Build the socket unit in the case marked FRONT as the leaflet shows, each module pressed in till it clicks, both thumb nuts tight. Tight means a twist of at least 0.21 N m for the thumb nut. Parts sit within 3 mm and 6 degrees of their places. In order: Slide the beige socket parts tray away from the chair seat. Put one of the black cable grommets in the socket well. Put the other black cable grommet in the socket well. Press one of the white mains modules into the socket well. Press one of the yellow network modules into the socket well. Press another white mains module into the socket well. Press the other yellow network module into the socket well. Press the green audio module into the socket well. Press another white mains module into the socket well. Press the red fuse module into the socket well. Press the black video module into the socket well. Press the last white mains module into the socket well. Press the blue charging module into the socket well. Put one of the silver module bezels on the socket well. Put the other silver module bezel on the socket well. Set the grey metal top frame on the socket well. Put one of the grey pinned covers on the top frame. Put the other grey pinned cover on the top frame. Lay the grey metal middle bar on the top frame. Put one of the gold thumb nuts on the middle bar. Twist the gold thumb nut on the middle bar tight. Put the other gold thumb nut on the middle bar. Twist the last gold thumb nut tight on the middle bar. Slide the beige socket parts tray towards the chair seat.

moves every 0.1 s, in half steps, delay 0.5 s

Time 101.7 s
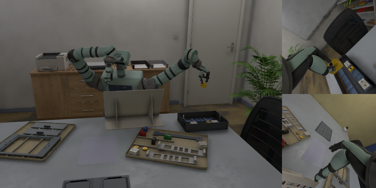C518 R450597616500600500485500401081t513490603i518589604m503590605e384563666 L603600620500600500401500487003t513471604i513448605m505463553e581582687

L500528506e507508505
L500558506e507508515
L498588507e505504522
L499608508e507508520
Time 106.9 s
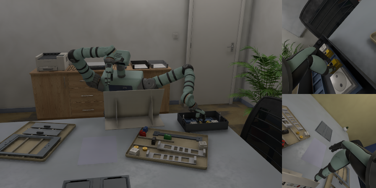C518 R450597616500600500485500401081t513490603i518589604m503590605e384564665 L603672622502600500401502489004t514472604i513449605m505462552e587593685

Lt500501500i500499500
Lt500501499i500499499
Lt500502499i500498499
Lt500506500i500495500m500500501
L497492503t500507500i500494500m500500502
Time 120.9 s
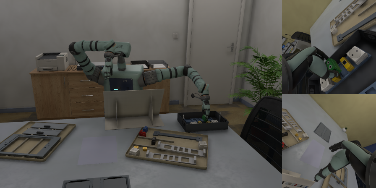C518 R450588616500600500485500401081t513490603i518589604m503590605e385551671 L611664622500600500486500599025t514488605i512437605m505463553e593600714

L498496501500502500500
Lt502460485
hold
L497496503499500498500
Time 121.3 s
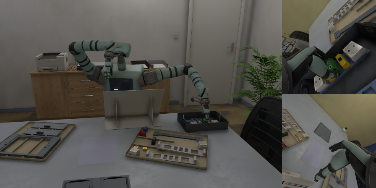C518 R450588616500600500485500401081t513490603i518589604m503590605e385551671 L611670623500600500486500599025t514488605i512437605m505463553e593598712

L494500500502502487500
L492506499503506476500
L492506499502506480500
L493504501501502489500
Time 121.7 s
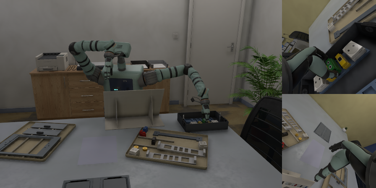C518 R450588616500600500485500401081t513490603i518589604m503590605e385551671 L611670622500600500487500599025t513488605i512437605m505463553e593598712

L494502502
L495500504
L496498501
hold
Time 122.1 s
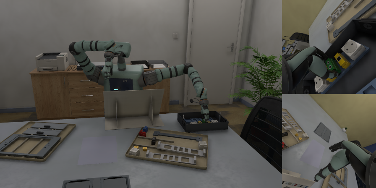C518 R450588616500600500485500401081t513490603i518589604m503590605e385551671 L610671622509600501489500599025t512488605i512437605m505463553e593596710

L500498503499500508500
L504500505497500518500
L507502502497500521500
L508504503497500518500
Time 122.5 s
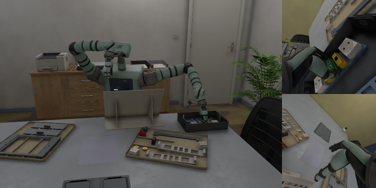C518 R450588616500600500485500401081t513490603i518589604m503590605e385551671 L610673622514599502490500599025t512487605i512437605m505463553e593595710

L503508503
L500512503500500503500
L500516503e501496483
L500518503e502492480
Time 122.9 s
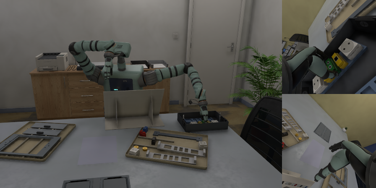C518 R450588616500600500485500401081t513490603i518589604m503590605e385551671 L610673622507600501490500599025t512487605i512437605m505463553e593595709

L500516503
hold
L500500503
L500490503
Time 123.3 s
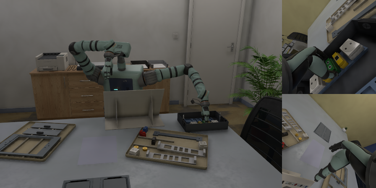C518 R450588616500600500485500401081t513490603i518589604m503590605e385551671 L610674622499600499489501599025t512488605i512437605m505463553e593598709

L500490503
hold
hold
hold
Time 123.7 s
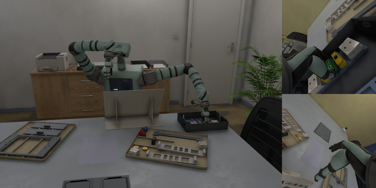C518 R450588616500600500485500401081t513490603i518589604m503590605e385551670 L610675622499600499489501599025t512488605i512437605m505463553e593596707

Lt503468491i505531489
L497490503t501489498i502511498
Lt500501500i500499500
Lt500501500i500499500
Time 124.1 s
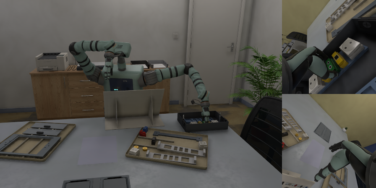C518 R450588616500600500485500401081t513490603i518589604m503590605e385551671 L611675622499600500490500599025t513488605i512437605m505463553e593596708

Lt500502500i500499500
Lt500502500i500498500
Lt500506500i500495500m500500501
L500492503i500491500m500501505
L500470503t500503500i501493500m500501506
L498442501i501498500m500501506
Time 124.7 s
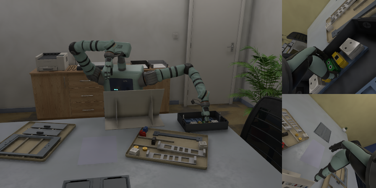C518 R450588616500600500485500401081t513490603i518589604m503590605e385551671 L611674622499600500490500599029t513490605i512435605m505463553e593596709

L497414503t500499500m500500505
L497400503
L498408501t500499500
L498430501t500499500e498498507
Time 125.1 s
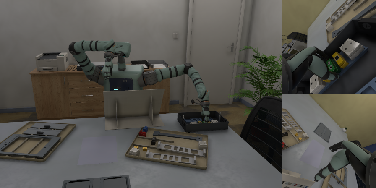C518 R450588616500600500485500401081t513490603i518589604m503590605e385551671 L611674622499600500490500599035t513494605i512430605m505463554e593596709

L498460501m500500501
L498484501
hold
hold
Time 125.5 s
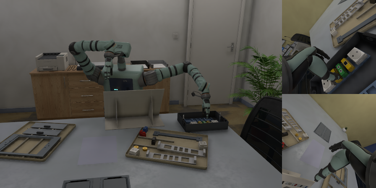C518 R450588616500600500485500401081t513490603i518589604m503590605e385551671 L611657622499600500489500599036t513495605i513428605m505464561e591593714

L497494500
L498486494500502497500
L496474480501506492500
L491460465501508486500e502476462
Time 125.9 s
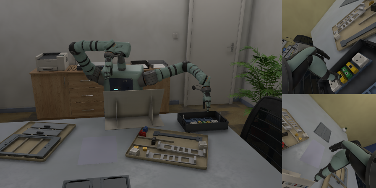C518 R450588616500600500485500401081t513490603i518589604m503590605e385551671 L611648622499600500489500599036t513494605i513428605m505464562e591593716

L483448449503510482500e500468448
L468444432504512480500e500472432
L455446420503514482500e499478422
L439456413501516483500e497486416
L426468410501516486500e496500412
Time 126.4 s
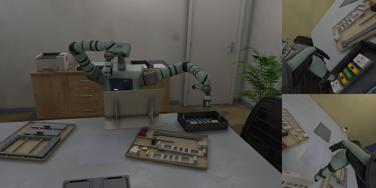C518 R450588616500600500485500401081t513490603i518589604m503590605e385551671 L610646620502600500492500600036t513494605i513428605m505464563e591592714

L419482414499516493500e496516409
L418494423497514500500e497530416
L421506436497510505500e499542425
L432514448498504513500e499556438
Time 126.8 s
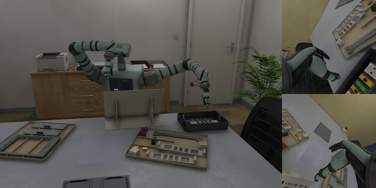C518 R450588616500600500485500401081t513490603i518589604m503590605e385551671 L605635605515599502501498600036t513494605i513428605m505464563e591586701

L449520462497498515500e501566449
L468524475497496518500e503568463
L483522486497494518500e503560479
L495518494497490515500e503552485
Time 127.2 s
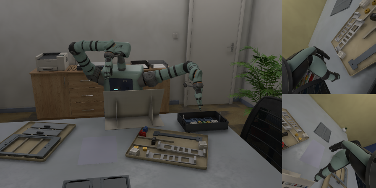C518 R450588616500600500485500401081t513490603i518589604m503590605e385551671 L588631586521598501512497599036t513494605i513428605m505464563e590588682

L502514499499492511500e502542490
L501508502499494508500e500532494
L500502503e499522493
hold
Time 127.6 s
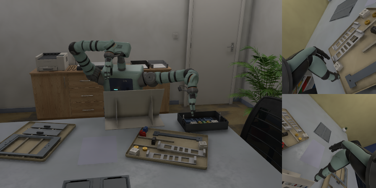C518 R450588616500600500485500401081t513490603i518589604m503590605e385551671 L576636577510599500512499599036t513494605i513428605m505464563e590601671

L498498504500500500500
hold
hold
L516514481
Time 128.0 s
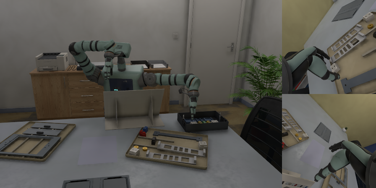C518 R450588616500600500485500401081t513490603i518589604m503590605e385551671 L576640575500600500506500600036t513494605i513428605m505464563e591609670

L532534457t500490500i500510500m500500499
L543552437t500499500i500502500m500499500
L551562425t500492499i500509499m500500499
L547556431t500502500i500497500m500500501
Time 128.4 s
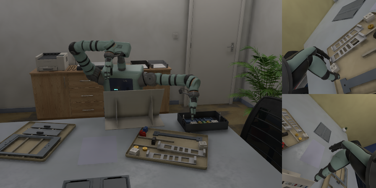C518 R450588616500600500485500401081t513490603i518589604m503590605e385551671 L576641575500600500506500600036t513494605i513428605m505464563e591610670

L532542449
L516520473
hold
hold
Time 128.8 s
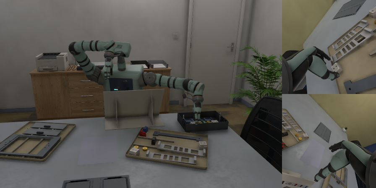C518 R450588616500600500485500401081t513490603i518589604m503590605e385551671 L582648567499600501506500600028t513489605i513433606m505464562e587618662

hold
L498524504
L498548504500498500500
L500550503
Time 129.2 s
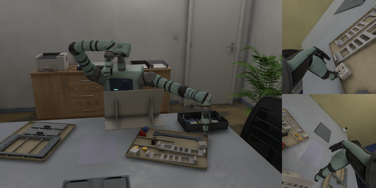C518 R450588615500600500485500401081t513490603i518589604m503590605e385551671 L590658555499600501506499600031t513490605i513431606m505464563e576624648

L498542504499498498500
L498536504
L498528504
L498514504
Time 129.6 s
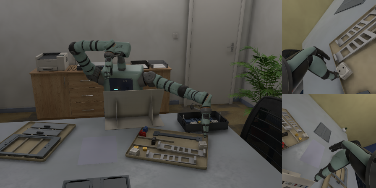C518 R450588616500600500485500401081t513490603i518589604m503590605e385551671 L590660555500600500506500600031t513491605i513431606m505464563e576625649

hold
L497496503
hold
hold
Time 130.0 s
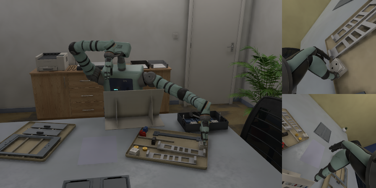C518 R450588616500600500485500401081t513490603i518589604m503590605e385551671 L590671555500600500505500600031t513491605i513431606m505464563e576630649

hold
hold
L497494505
hold
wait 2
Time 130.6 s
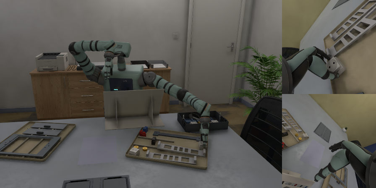C518 R450588616500600500485500401081t513490603i518589604m503590605e385551671 L590674555500600500505500600031t513491605i513431606m505464563e576631649

L497498503t500495500i500504500
L498500501
Li500505500
Lt500495500i500505500
Li500506500
Lt500501500i500503500
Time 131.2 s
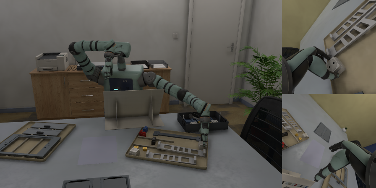C518 R450588616500600500485500401081t513490603i518589604m503590605e385551671 L590673555500600500505500600031t513491605i513431606m505464563e576631650

Lt501486497i502515497m500500498
Lt502471491i503528490m500500497
Lt504460484i505537483
L498490504m500500497
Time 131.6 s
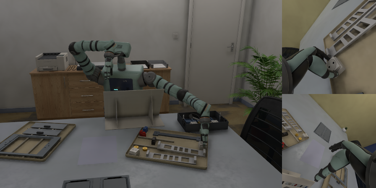C518 R450588616500600500485500401081t513490603i518589604m503590605e385551671 L590674555500600500505500600024t513486605i513436606m505464563e575631649

L498462504t504460483i507538482m500500497
L497430505
L499402511m500500497
L505390525
L521414561500496500500
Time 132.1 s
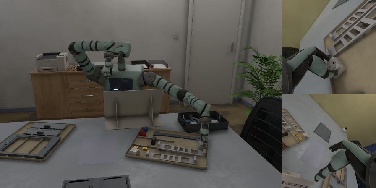C518 R450588616500600500485500401081t513490603i518589604m503590605e385551671 L590674555500600500505500600021t513484604i512439605m505463560e575631649

L534452595501494502500m500500498
L537478602500496503500
L535490596501496502500e545440596
Re503504495 L531496589501496502500m500499498e530430587
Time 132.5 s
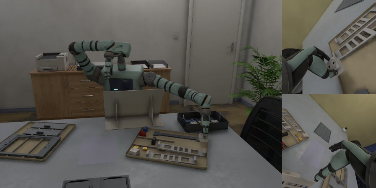C518 R450588616500600500485500401081t513490603i518589604m503590605e385551671 L591658556500600500505500600020t513484605i513438605m505463557e578626650

Re505504493 L523498580501496502500e520464572
Re502504493 L520498575e518514564
Re502502496 L526498580501496502500e519542565
L535498596501494502500
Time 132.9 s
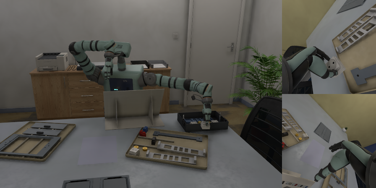C518 R450588616500600500485500401081t513490603i518589604m503590605e385551671 L598649574500600499501501600020t512484605i513438605m505463555e590617668

L542498614503494500500
L546496621503494500500
L544496623503494500500
L544496623503494500500
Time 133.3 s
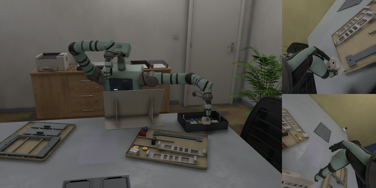C518 R450588616500600500485500401081t513490603i518589604m503590605e385552670 L603649591500600499499501600021t512484605i513438605m505462553e596610685

L544498620503494500500
L544500620500492500500
L543508615500492500500
L533538588
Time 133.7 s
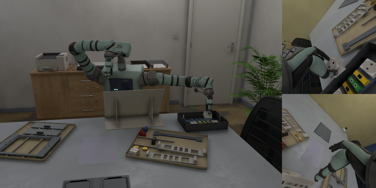C518 R450588616500600500485500401081t513490603i518589604m503590605e385551670 L613649615500600499494501600021t512484605i513438605m505462553e598622705

L520568554503498500500
L509568526
L502550509
L498534504e492526497
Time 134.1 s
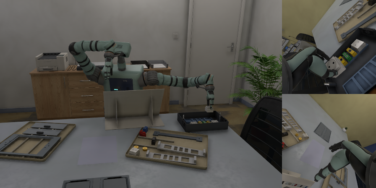C518 R450588616500600500485500401081t513490603i518589604m503590605e385552670 L622650640500600499489501599021t512484605i513438605m505462553e595629725

L498524504e493522495
L498512504e496514495
hold
hold
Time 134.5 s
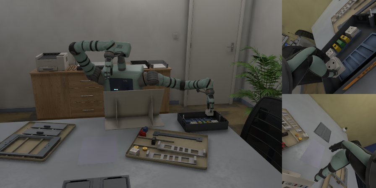C518 R450588616500600500485500401081t513490603i518589604m503590605e385552670 L626663650500600500488500599021t512484605i513438605m505462553e590637733

hold
hold
Lt506461483
L501496502
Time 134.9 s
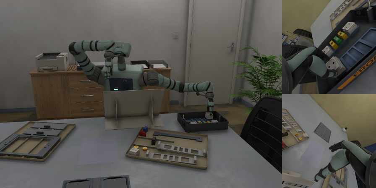C518 R450588616500600500485500401081t513490603i518589604m503590605e385551670 L626668650500600500488500599021t512484605i513438605m505462553e588642733

hold
L498496501
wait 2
L500502503500502506500
L501506504499504511500
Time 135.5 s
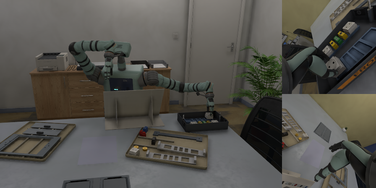C518 R450588616500600500485500401081t513490603i518589604m503590605e385551670 L627668650500600500488500599021t514484605i513438605m505462553e588642733

L501506502499502511500
L501506502
L501502504
L501498504
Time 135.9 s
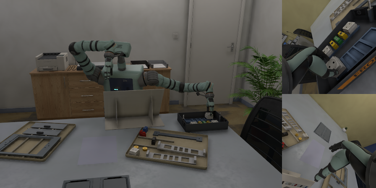C518 R450588616500600500485500401081t513490603i518589604m503590605e385551670 L627668650499600500488500599021t515484605i513438605m505462553e588642733

hold
L501498502
L498498501500500494500t502461483
L496500501501500492500
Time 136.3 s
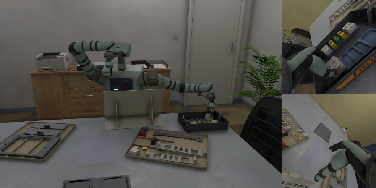C518 R450588616500600500485500401081t513490603i518589604m503590605e385551670 L627670650493600500489499599021t515484605i513438605m505462553e589642731

L493502501501500492500
L493504501501500492500
L494510502
L497516503500500497500
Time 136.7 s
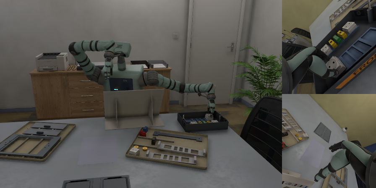C518 R450588616500600500485500401081t513490603i518589604m503590605e385551670 L627671650494600500489499599021t515484605i513438605m505462553e589642731

L497522503
L497526503
L500524503501502502500
L500516503
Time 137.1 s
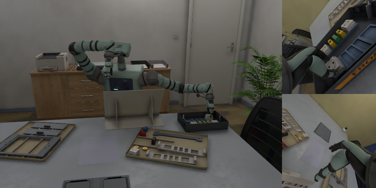C518 R450588616500600500485500401081t513490603i518589604m503590605e385551670 L627671650500600500489500599021t513484605i513438605m505462553e588644732

L501504502
L501494502
L500492503
hold
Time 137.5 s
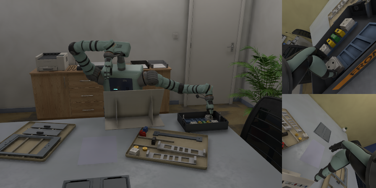C518 R449588616500600500485500401081t513490603i518589604m503590605e385551670 L626673650501600500489500599021t512484604i512438605m505462553e587645732

hold
hold
L498492501t502469490i504530489
L498490501t500489498i501511498
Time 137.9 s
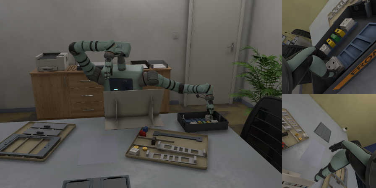C518 R450588616500600500485500401081t513490603i518589604m503590605e385552670 L627673650501600501490499599021t513484604i513439605m505462553e587644732

Lt500501500i500499500
Lt500501500i501499500
Lt500501500i500498500
Lt500501500i500498500
Lt500505499i500495500m500500501
